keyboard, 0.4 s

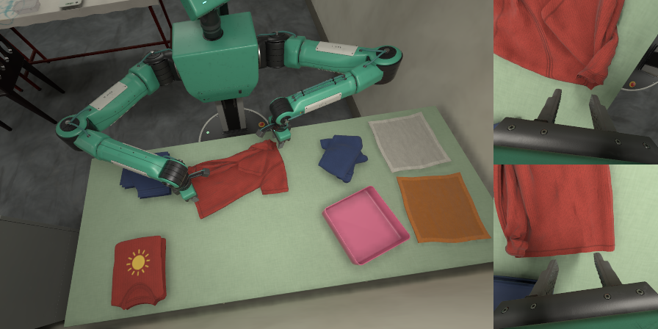R -275 846 258, 0 100 0, 48 0 -88, 59. L 81 844 483, 0 100 0, -37 0 93, 47. Base. Camera 947, -6 91 40, 100 6 0

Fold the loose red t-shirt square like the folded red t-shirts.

R> a1 f6 s2 L> d5 f13 s16 q3
